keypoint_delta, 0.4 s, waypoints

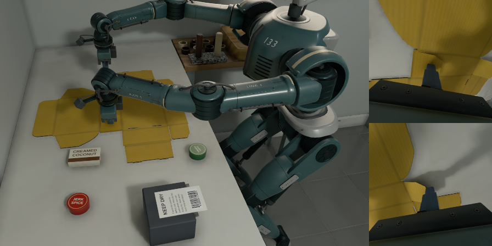R -287 671 1135, -3 100 1, -19 -2 98, 0. L -229 697 878, -9 94 33, -17 -34 92, 0. Base. Camera 718, 2 62 78, 100 -3 0

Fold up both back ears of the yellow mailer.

R516485462506497476504501485 L500507504499498506500501498 B500500500
